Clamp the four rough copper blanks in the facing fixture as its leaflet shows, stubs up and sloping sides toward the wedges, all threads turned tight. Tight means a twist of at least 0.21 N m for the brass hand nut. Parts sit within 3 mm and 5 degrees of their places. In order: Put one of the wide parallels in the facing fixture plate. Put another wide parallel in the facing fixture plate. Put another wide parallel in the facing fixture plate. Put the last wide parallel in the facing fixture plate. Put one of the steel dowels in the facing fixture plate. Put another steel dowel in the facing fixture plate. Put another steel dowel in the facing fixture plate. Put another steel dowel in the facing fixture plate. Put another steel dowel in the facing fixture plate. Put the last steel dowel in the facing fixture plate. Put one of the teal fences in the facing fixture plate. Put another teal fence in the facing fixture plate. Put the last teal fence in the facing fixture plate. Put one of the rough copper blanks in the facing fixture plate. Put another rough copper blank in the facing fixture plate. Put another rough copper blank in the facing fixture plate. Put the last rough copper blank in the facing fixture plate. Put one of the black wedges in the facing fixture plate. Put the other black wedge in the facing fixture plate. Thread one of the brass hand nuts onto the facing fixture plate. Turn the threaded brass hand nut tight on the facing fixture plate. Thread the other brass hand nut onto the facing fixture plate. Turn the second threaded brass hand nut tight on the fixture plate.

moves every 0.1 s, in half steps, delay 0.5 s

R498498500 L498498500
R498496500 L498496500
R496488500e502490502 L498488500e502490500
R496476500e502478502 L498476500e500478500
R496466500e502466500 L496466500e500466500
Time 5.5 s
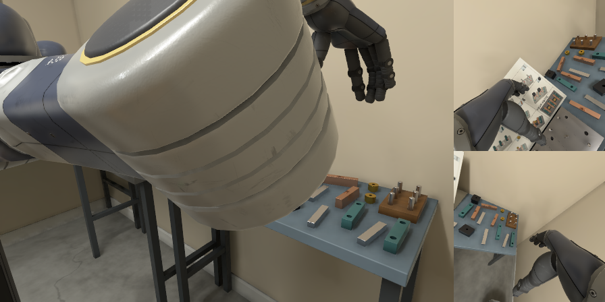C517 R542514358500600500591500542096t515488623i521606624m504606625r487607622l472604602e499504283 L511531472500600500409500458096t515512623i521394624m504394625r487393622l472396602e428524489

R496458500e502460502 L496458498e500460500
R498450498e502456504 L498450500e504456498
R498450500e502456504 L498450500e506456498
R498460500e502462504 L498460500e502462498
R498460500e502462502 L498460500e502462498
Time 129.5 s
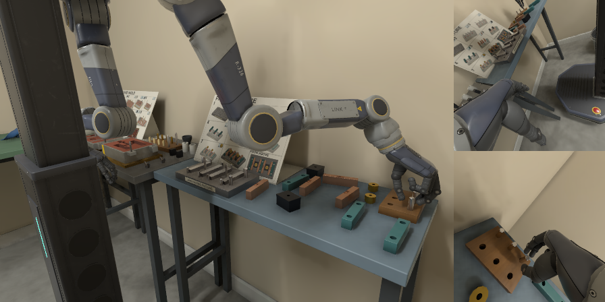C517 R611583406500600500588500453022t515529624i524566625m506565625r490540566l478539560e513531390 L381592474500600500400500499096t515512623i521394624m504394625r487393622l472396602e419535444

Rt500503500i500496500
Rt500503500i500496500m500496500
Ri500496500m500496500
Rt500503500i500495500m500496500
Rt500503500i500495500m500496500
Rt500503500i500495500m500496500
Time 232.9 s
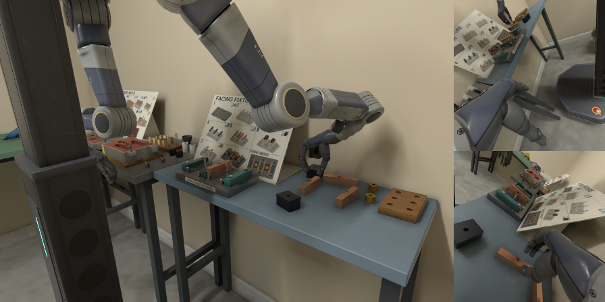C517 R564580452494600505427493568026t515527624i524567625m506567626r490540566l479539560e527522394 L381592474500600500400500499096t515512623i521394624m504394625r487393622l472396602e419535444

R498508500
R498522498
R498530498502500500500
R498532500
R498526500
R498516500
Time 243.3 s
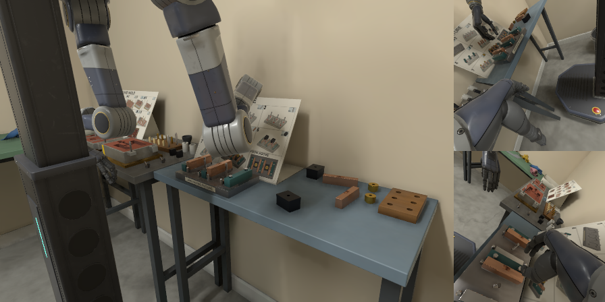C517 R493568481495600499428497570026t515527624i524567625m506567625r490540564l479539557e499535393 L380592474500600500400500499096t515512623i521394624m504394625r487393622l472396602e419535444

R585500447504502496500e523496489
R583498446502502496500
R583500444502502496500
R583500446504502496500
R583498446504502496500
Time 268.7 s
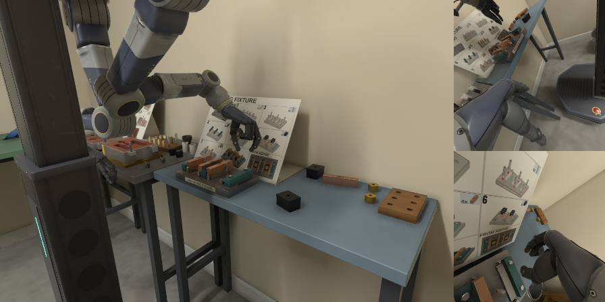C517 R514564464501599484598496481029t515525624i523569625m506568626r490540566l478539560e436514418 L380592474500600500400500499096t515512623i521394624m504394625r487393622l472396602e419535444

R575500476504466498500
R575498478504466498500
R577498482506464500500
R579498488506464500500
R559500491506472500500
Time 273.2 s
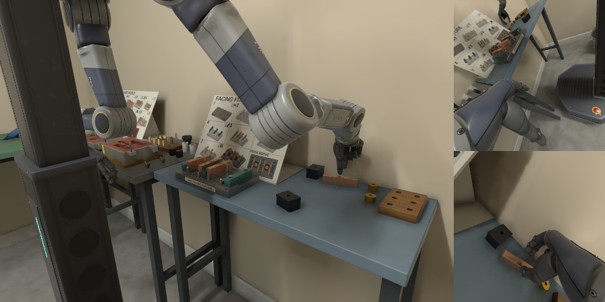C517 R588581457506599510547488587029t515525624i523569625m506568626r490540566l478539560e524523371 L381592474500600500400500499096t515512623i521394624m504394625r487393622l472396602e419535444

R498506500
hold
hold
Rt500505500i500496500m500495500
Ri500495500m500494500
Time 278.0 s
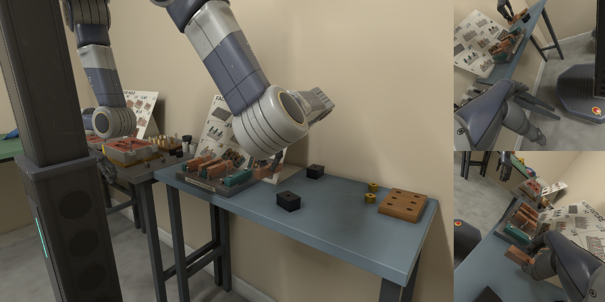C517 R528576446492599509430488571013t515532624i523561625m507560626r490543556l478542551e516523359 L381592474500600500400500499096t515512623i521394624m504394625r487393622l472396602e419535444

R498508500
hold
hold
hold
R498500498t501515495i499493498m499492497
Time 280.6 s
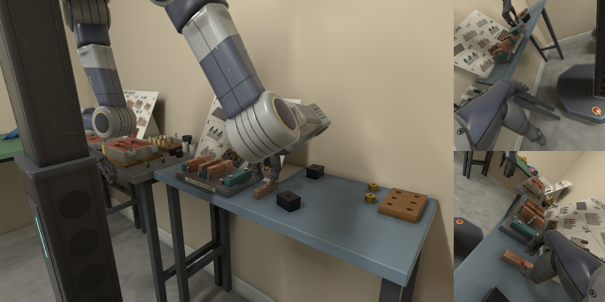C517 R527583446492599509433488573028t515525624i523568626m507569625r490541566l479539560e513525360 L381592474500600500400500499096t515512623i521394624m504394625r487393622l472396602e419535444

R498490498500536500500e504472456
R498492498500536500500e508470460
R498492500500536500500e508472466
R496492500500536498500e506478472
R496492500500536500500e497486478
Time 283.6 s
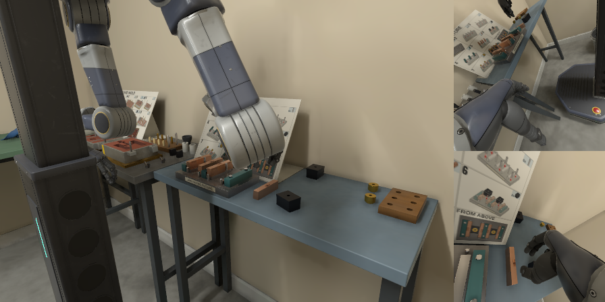C517 R525570444508600502598491520028t515525624i523568626m507569625r490540566l479539560e508527360 L381592474500600500400500499096t515512623i521394624m504394625r487393622l472396602e419535444

R500508498500536500500
R498506500500536500500
R498506500500536500500
R500508498500536500500
R500510498500536500500
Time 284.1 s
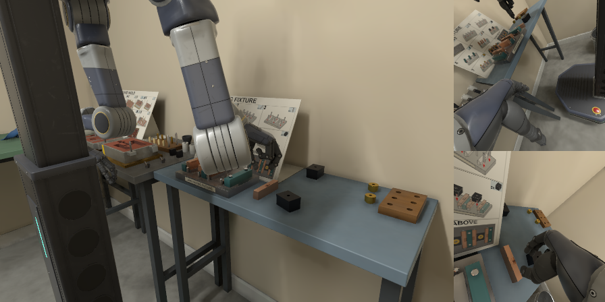C517 R525572444508600499599492485028t515525624i523568626m507569625r490540566l479539560e496535370 L380592474500600500400500499096t515512623i521394624m504394625r487393622l472396602e419535444

R500510500500536500500e429494560
R500514500500530498500e435490555
R498520498500520498500e458490538
R498520498500512500500e477494521
R500518498e487496511
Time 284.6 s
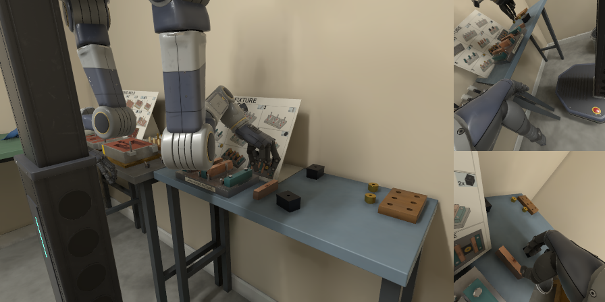C517 R525574444506600497588493452028t515525624i523568626m507569625r490540566l479539560e479538383 L380592474500600500400500499096t515512623i521394624m504394625r487393622l472396602e419535444

R500512498e490496503
R500506498e490496503
Re492498504
R498500498
hold
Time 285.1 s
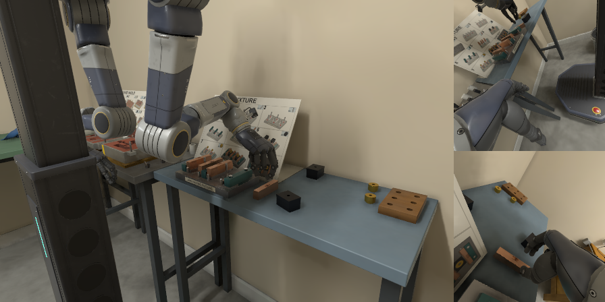C517 R524579444505600495574493433028t515525624i523568626m507569625r490540566l479539560e465536395 L380592474500600500400500499096t515512623i521394624m504394625r487393622l472396602e419535444

hold
hold
hold
R500500498
R502500498
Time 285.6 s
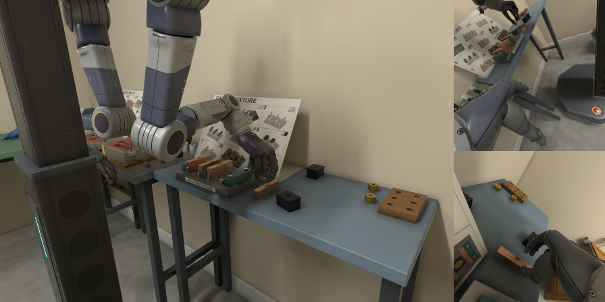C517 R524581444505600495573493432028t515525624i523568626m507569625r490540566l479539560e463535396 L380592474500600500400500499096t515512623i521394624m504394625r487393622l472396602e419535444

hold
R500500498
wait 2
R500510500500502500500
R500522500500504500500
R500530500
R500534498
R500526498
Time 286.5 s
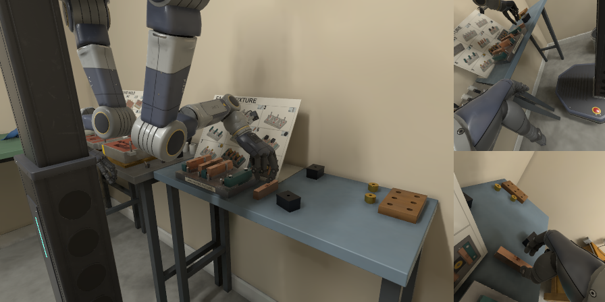C517 R525581443505600495573493432028t515525624i523568626m507569625r490540566l479539560e463535396 L380592474500600500400500499096t515512623i521394624m504394625r487393622l472396602e419535444

R500516498
hold
hold
hold
Rt500505500i500495500m500495500
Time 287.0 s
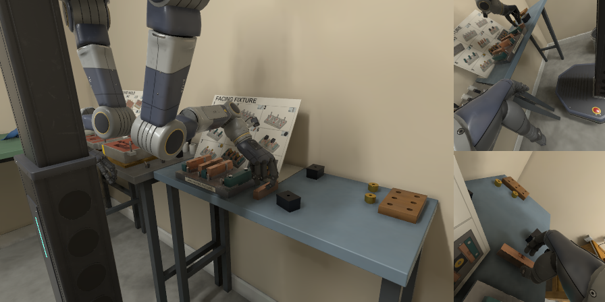C517 R525587444505600495572493431028t515525624i523568626m507569625r490540566l479539560e462535397 L380592474500600500400500499096t515512623i521394624m504394625r487393622l472396602e419535444

hold
R500500498t500505500i500494500m500495500
Rt500505500i500494500m500495500
Rt500504500i500494500m500495500
Rt500499500i500499500m500495500
Rt501507498i499495498m499497498
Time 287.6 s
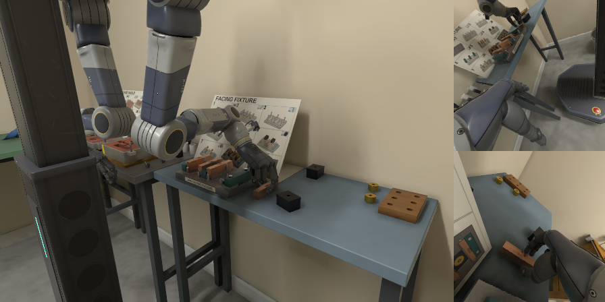C517 R525589444505600495572493431026t515526624i523567626m507568625r490540566l479539560e462535398 L380592474500600500400500499096t515512623i521394624m504394625r487393622l472396602e419535444

Rt502519494i498490496m499493496r500500498l500501498
Rt503529488i498485494m499488493r500500497l501500497
Rt503530487i498485494m499487494l501501497
Ri498484494r500500497l501501497
Rt503529488i497484494r500500497
Rt503528488l500500498
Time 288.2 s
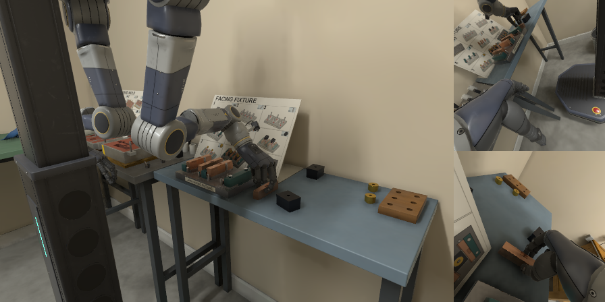C517 R525589444505600495572493431016t515530625i524561626m507561626r490540566l479539560e462535398 L380592474500600500400500499096t515512623i521394624m504394625r487393622l472396602e419535444

Rr500500497l500500498
hold
R498494498r500501497l500501498
R498484498
R500470498
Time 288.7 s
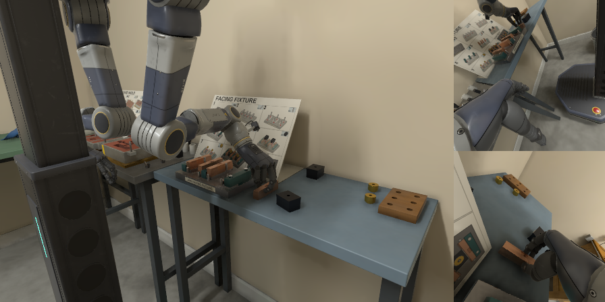C517 R525590444505600495572493431013t515533624i524560626m506561625r490540561l479540555e462535398 L380592474500600500400500499096t515512623i521394624m504394625r487393622l472396602e419535444

R500458498r499501499l500501499e502500496
R498444500502500498500e492498502
R494428502e471490516
R477426511502500498500r500501499l500500499e448478531
R457432524502498496500e432466538
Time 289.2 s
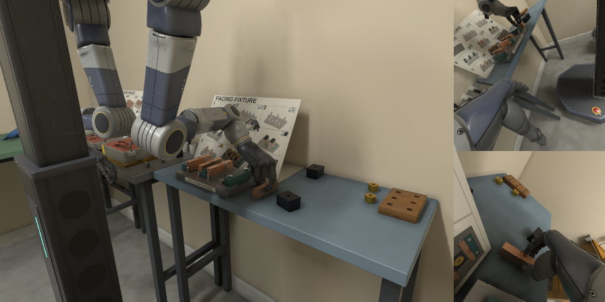C517 R525588444504600495572493431013t515533624i524560626m506561625r490541557l479541552e462535397 L381592474500600500400500499096t515512623i521394624m504394625r487393622l472396602e419535444

R438450535502498496500e428460534
R428472542504500496500e438462527
R423492546504500496500e455470514
R423508546504498496500
R440522535
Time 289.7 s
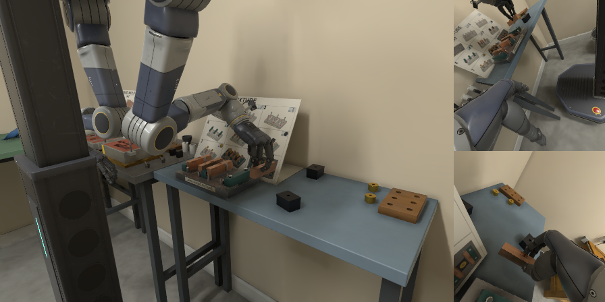C517 R522571446505600496572494431013t515533624i524560626m506561625r490542556l478542551e456532401 L381592474500600500400500499096t515512623i521394624m504394625r487393622l472396602e419535444

R467532518502500498500
R490530505
R498520498
R500510496
hold
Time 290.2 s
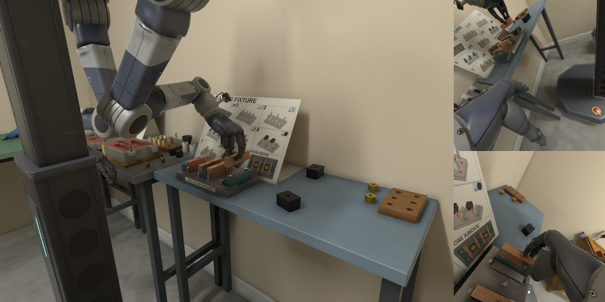C517 R502568458509600499573493432013t515532624i524560626m506561625r490543556l478542551e442524407 L380592474500600500400500499096t515512623i521394624m504394625r487393622l472396602e419535444

R500498498
hold
hold
hold
hold
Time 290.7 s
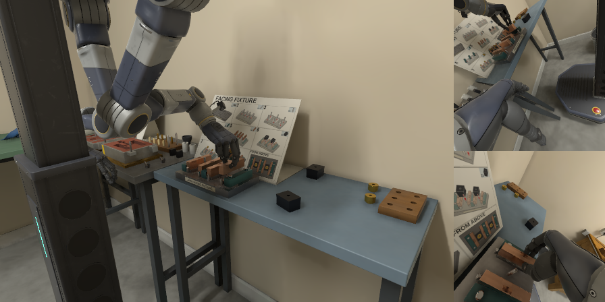C517 R499575460510600500573493432013t515532624i524560626m506561625r490543556l478542551e441523407 L380592474500600500400500499096t515512623i521394624m504394625r487393622l472396602e419535444

hold
R500500496504500498500
R500502496504502496500
R500502498
R500502498502502500500i497483493
R500502498
R500502496
R500504496
R500506496
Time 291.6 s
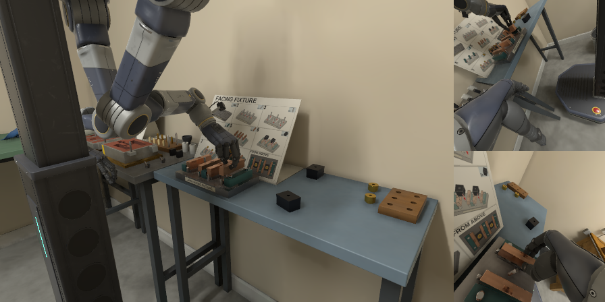C517 R499576460511599501572493431013t515532624i524560626m506561625r490543556l478542551e442524406 L380592474500600500400500499096t515512623i521394624m504394625r487393622l472396602e419535444

R502508496
R502508496
R502504496
R502500496
R500498496
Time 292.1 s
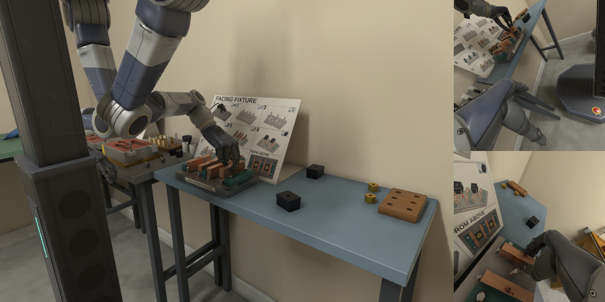C517 R500578460510599502572494431013t514532624i523560626m506561625r490543556l478542551e442524406 L380592474500600500400500499096t515512623i521394624m504394625r487393622l472396602e419535444

R498500496
hold
hold
R500498498
hold
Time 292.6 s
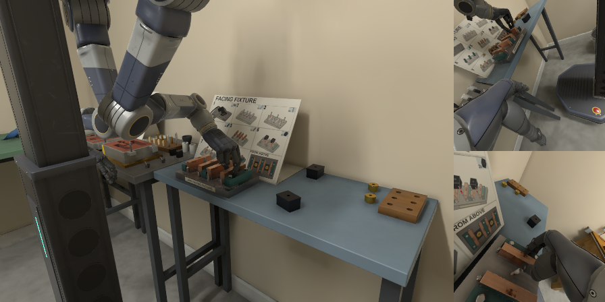C517 R500580459510599502572494431013t514532624i523560626m506561625r490543556l478542551e443524406 L380592474500600500400500499096t515512623i521394624m504394625r487393622l472396602e419535444

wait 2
R500502498t502516495i498490497m500493497
Rt500502500i500499500m500499500
Rt500499500i500501500m500501500
Rt500498500i500503500m500503500
Rt500497500i500504500m500504500
Rt500496499i500506499m500506500r500499502l500499501
Rt501497500m500506501r500499504l500499504
Ri500502500m500506501l500499503
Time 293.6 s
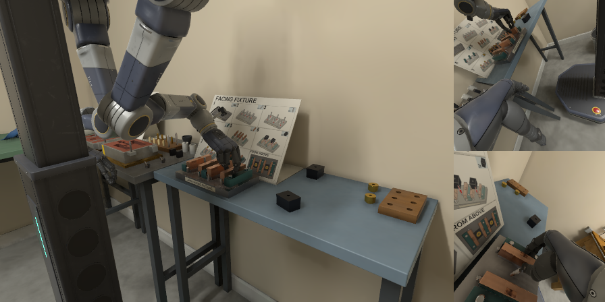C517 R500580459511599502572494431015t514531624i523561626m506561625r490543556l478542551e443524406 L380592474500600500400500499096t515512623i521394624m504394625r487393622l472396602e419535444

Rm500505501r500499506l501499505
hold
R500490498r500499505l500500503
R500472498m501502501r500500502l500500502
R509454490500502500500m500498500r500500502
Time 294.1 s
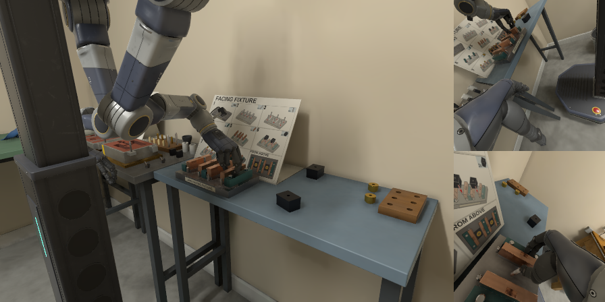C517 R500580459511599502572494431025t515527624i523567625m506566624r490541559l478541553e443524406 L380592474500600500400500499096t515512623i521394624m504394625r487393622l472396602e419535444

R525442475500506502500m500497500
R530452472500508504500m500497500l501500501
R517476483
hold
R500500498l500499501
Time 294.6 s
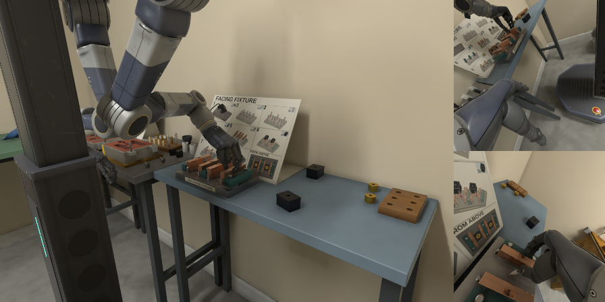C517 R500576459510599502572494431028t515526624i523567626m506571625r490540565l478540558e442524406 L380592474500600500400500499096t515512623i521394624m504394625r487393622l472396602e419535444

hold
R515500485500504500500t500493500i500507500m500507500
R549498455500510502500t500485500i500516500m500516500e520516495
R576496432500516506500t500482500i500518500m500518500e528520496
R582498426500516506500
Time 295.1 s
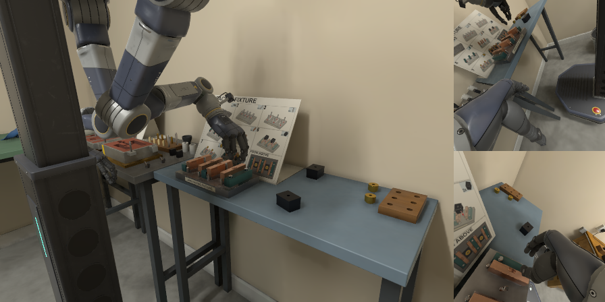C517 R505568455509600501569495428026t515526624i523567626m506568625r490540566l479540559e441523406 L380592474500600500400500499096t515512623i521394624m504394625r487393622l472396602e419535444

R582500426500516506500t500494500
R580500426500518506500m500501500
R578504428500518506500
R574518432500516504500
R557534447502512504500
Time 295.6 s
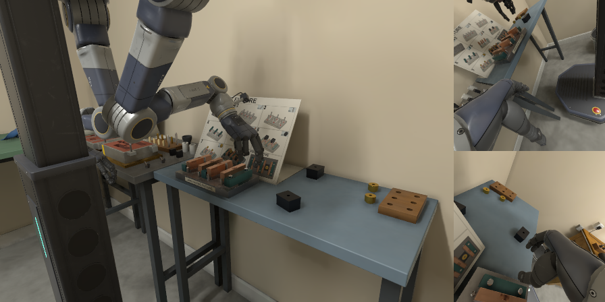C517 R516568445506600500562496422058t515511625i523584626m506584626r490540566l479539560e445526406 L380592474500600500400500499096t515512623i521394624m504394625r487393622l472396602e419535444

R528546471
R506544492
R498528500
R498514500
R498506498
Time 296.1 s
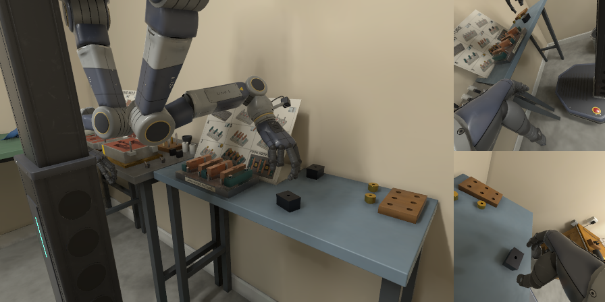C517 R537571426500600500550500413064t515507625i523586626m507586625r490540566l479539560e455529410 L380592474500600500400500499096t515512623i521394624m504394625r487393622l472396602e419535444

R500502498
hold
hold
hold
R498512500
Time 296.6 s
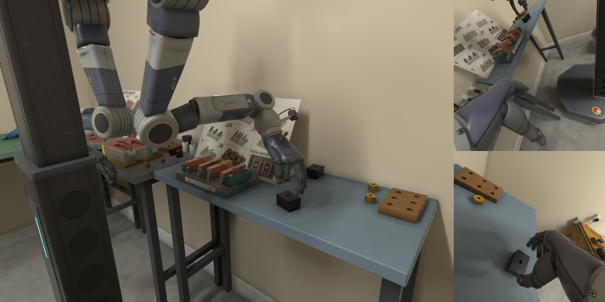C517 R539580424500600500549500413064t515507625i523586626m507586626r490540566l479539560e457531409 L380592474500600500400500499096t515512623i521394624m504394625r487393622l472396602e419535444

R498524500
R500530500
R500532498
R500526498
R500516498
R500506498
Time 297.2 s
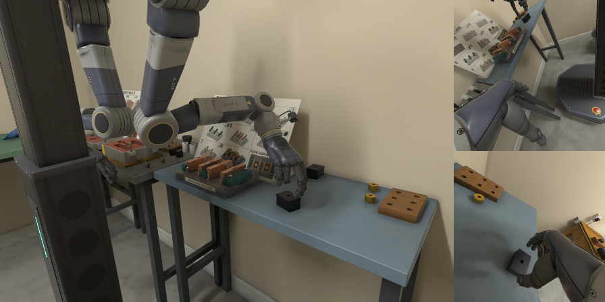C517 R539582424500600500549500413064t515507625i523586626m507586626r490540566l479539560e457531409 L380592474500600500400500499096t515512623i521394624m504394625r487393622l472396602e419535444

hold
hold
Rt500504500i500498500m500496500
Rt500505500i500497500m500495500
Rm500495500
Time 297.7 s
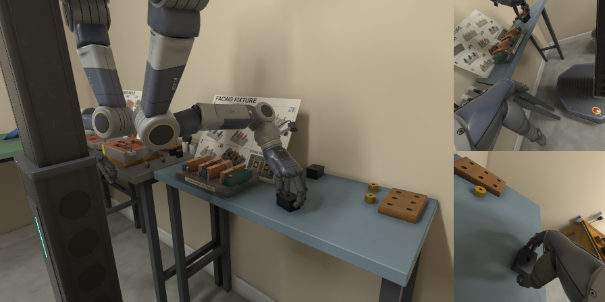C517 R540588424500600500549500413064t515507625i523586626m507586626r490540566l479539560e458531408 L380592474500600500400500499096t515512623i521394624m504394625r487393622l472396602e419535444

Rt500504500i500497500m500495500
Rt500504500i500496500m500495500
Rm500495500
Rt500499500i500496500m500499500
Ri500495500
Ri500495500
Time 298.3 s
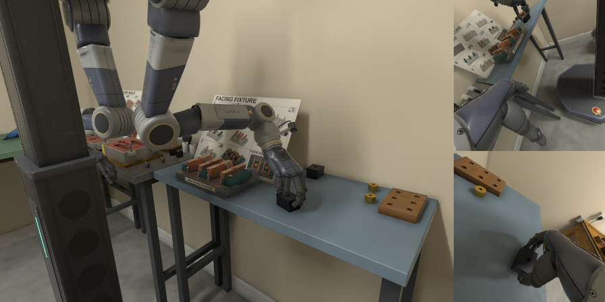C517 R539588424500600500549500413056t515512625i523584626m506581626r490540566l479539560e458531408 L380592474500600500400500499096t515512623i521394624m504394625r487393622l472396602e419535444

Rt500506499i500497499m500496499l500500499
Rt501518498i499492499m500491498r500500498l501501498
R498500500t502528494i499487497m499486496r500500497l501500497
Rt502529494i499485497m499485496r500500497l501501497
Rt502529494i499484497m499484496r500500497
Rr500500497l501500498
Rr500500497l500500498
Rt502529493r500500497l500500498
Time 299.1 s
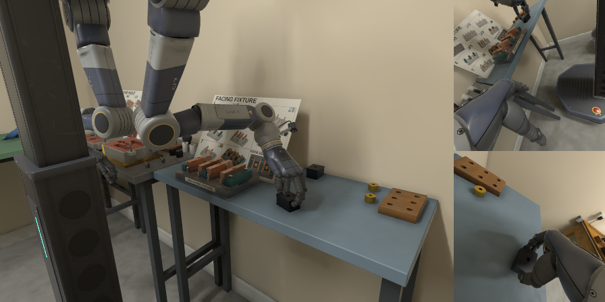C517 R540588424500600500549500413049t515514624i523578626m507578625r490540565l479539558e458531408 L380592474500600500400500499096t515512623i521394624m504394625r487393622l472396602e419535444

hold
R498488500r500501497l500501498e502502494
R498476498
R500460498498500498500
R500444498498498498500r499501499l500501498
R496432502500490500500
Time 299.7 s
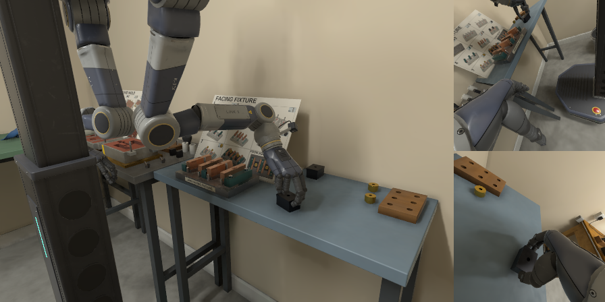C517 R540588424500600500549500413048t515514624i524578625m506578625r490540560l479540554e458531408 L380592474500600500400500499096t515512623i521394624m504394625r487393622l472396602e419535444

R490430505502482500500
R483438513500474500500m500484495r500501499
R477446521500468500500
R468458528500464500500
R462470534500464500500
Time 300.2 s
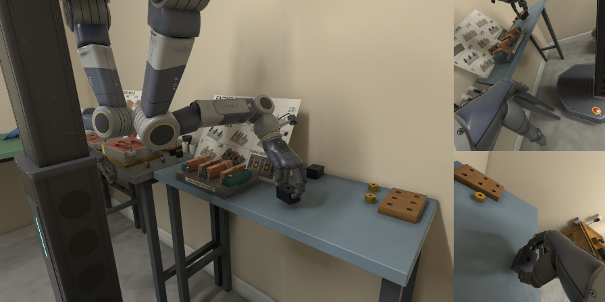C517 R540581424500600499549499413048t515514624i524578625m506578626r490541557l478541552e458531408 L381592474500600500400500499096t515512623i521394624m504394625r487393622l472396602e419535444

R458480538500466500500
R456488540500466500500
R456494540500466500500
R458496540500466500500
R458496540500466500500
